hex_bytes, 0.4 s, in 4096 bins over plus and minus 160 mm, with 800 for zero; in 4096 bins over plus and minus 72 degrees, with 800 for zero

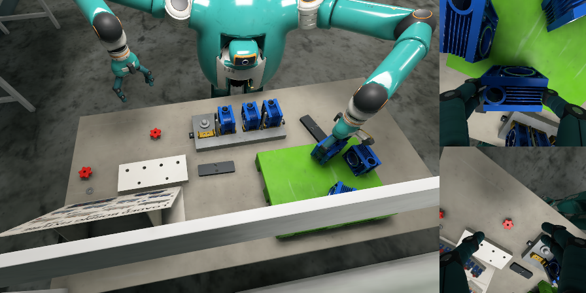R -309 599 586, 0 100 0, 67 0 74, 95, tips 0 -57 145, 12 56 147, -12 56 147. L 372 669 389, 0 100 0, -83 0 -56, 78, tips 0 50 145, 12 -46 147, -12 -46 146. Base. Camera 822, -1 87 50, 100 1 0

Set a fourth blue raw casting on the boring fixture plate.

8008008008008008003DC80080080080080080080080080052BA235307FD8056F17FA800800800800800800800800800800800800
